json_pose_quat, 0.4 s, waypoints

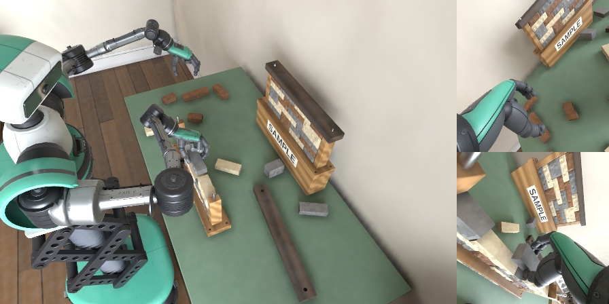R 441 -50 968, 1 -48 -87, 100 1 0, 38, tips 15 19 125, 24 72 125, 7 72 125, -10 42 56, -22 42 51. L 545 345 1038, 1 0 -100, -96 28 -1, 64, tips 14 -7 125, 24 -86 126, 7 -87 126, -10 -41 66, -22 -39 60. Base. Camera 277 -719 1837, 25 58 -78, 92 -40 0
{"right": {"position": [0.441, -0.050, 0.968], "rotation": [0.178, 0.682, 0.687, -0.176], "gripper": 0.038, "thumb": [0.015, 0.019, 0.125], "index": [0.024, 0.072, 0.125], "middle": [0.007, 0.072, 0.125], "ring": [-0.010, 0.042, 0.056], "little": [-0.022, 0.042, 0.051]}, "left": {"position": [0.545, 0.345, 1.038], "rotation": [0.003, -0.599, 0.800, -0.004], "gripper": 0.064, "thumb": [0.014, -0.007, 0.125], "index": [0.024, -0.086, 0.126], "middle": [0.007, -0.087, 0.126], "ring": [-0.010, -0.041, 0.066], "little": [-0.022, -0.039, 0.060]}, "base": [0.000, 0.000, 0.000]}

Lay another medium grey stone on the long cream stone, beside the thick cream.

{"right": {"position": [0.437, -0.051, 0.948], "rotation": [0.173, 0.686, 0.684, -0.178], "gripper": 0.023, "thumb": [0.018, 0.057, 0.112], "index": [0.022, 0.052, 0.120], "middle": [0.006, 0.053, 0.118]}, "left": {"position": [0.546, 0.345, 1.039], "rotation": [0.003, -0.599, 0.801, -0.004], "gripper": 0.065, "little": [-0.021, -0.039, 0.060]}}
